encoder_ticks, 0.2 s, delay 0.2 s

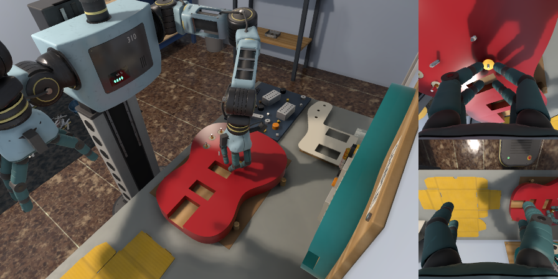R joints 0 107 28 114 -62 107 123, 354 -361 321, 0 0 -100, 0 100 0, 112, tips 19 -66 131, 19 66 131, -19 66 131, -19 -66 131. L joints 90 17 -100 81 -84 77 33, 489 16 66, -5 -7 -100, 87 -50 0, 15, tips 19 16 131, 19 -15 132, -19 -15 131, -19 15 131. Torso joints 681. Base. Camera 777 -415 684, -47 53 -71, 80 60 -7
2045,3271,2370,3342,1347,3262,3442,112,19,-66,131,19,66,131,-19,66,131,-19,-66,131,3071,2243,905,2972,1089,2924,2425,15,19,16,131,19,-15,132,-19,-15,131,-19,15,131,681,0,0,2048

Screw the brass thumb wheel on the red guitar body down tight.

2045,3273,2371,3340,1349,3263,3441,112,19,-66,131,19,66,131,-19,66,131,-19,-66,131,3104,2236,864,2975,1074,2872,3151,16,19,16,131,19,-15,132,-19,-15,131,-19,15,131,679,0,0,2048
